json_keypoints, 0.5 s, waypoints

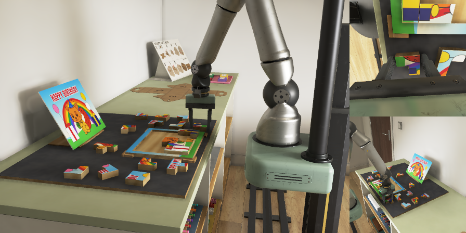R 325 -116 830, 0 0 -100, 100 10 0, 58. Camera 124 1250 1242, 21 -94 -26, -98 -22 0
{"arm": {"points": [325.5, -115.6, 949.7, 286.8, -119.9, 829.7, 364.1, -112.2, 829.6]}}

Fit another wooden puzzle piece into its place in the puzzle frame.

{"arm": {"points": [325.3, -114.6, 965.6, 294.8, -118.1, 845.6, 355.6, -112.0, 845.6]}}
